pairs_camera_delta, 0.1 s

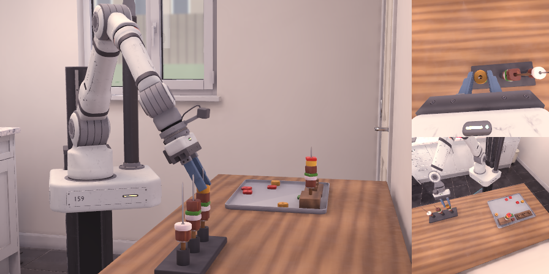R -7 110 1382, 48 88 -1, -24 12 -96, 31. Base. Camera 432, 0 -99 -12

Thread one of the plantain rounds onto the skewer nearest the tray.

position x=+0 y=+1 z=+1 grip=+15 | base forward=+0 left=+0 turn_left=+0.0
